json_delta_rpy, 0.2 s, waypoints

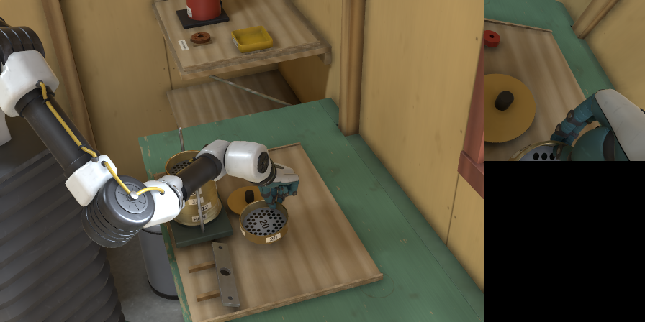R 380 -464 873, 0 0 -100, 100 3 0, 0, tips 14 40 124, 23 50 125, 7 53 124, -10 40 61, -21 39 55. Base. Camera -495 -1131 1820, 61 52 -60, 61 -79 -7

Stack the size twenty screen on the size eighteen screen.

{"arm": {"position": {"x": 15.5, "y": 11.6, "z": 43.7}, "rotation": {"roll": 0.1, "pitch": 0.5, "yaw": -6.0}, "thumb": {"thumb_x": 6.9, "thumb_y": 41.3, "thumb_z": -25.6}, "index": {"index_x": -5.1, "index_y": -19.7, "index_z": -10.8}, "middle": {"middle_x": -2.9, "middle_y": -17.3, "middle_z": -10.3}, "ring": {"ring_x": -0.1, "ring_y": 0.1, "ring_z": -2.0}, "little": {"little_x": 0.7, "little_y": -0.3, "little_z": -0.6}}, "base": {"forward": 0.1, "left": 0.2, "turn_left": 0.0}}
